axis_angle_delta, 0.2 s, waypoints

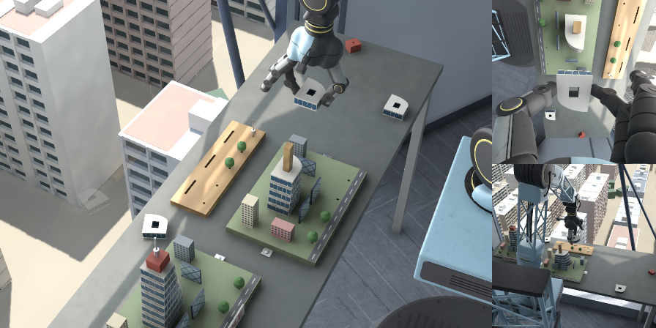R 517 -99 291, 4 0 -100, 100 -6 4, 51, tips 0 -39 176, 30 99 175, 0 36 178, -30 108 170. Base. Camera 98 1195 1466, 28 -63 -72, -91 -41 0

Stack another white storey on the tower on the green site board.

position: 0.7 5.6 -2.2; rotation: 0.16 0.04 0.99 3.5; gripper: 3.6; thumb: 0.0 0.7 -0.1; index: 0.0 0.0 0.0; middle: 0.0 -1.1 -0.2; ring: 0.0 0.0 0.0
base: 0.0 0.0 0.0
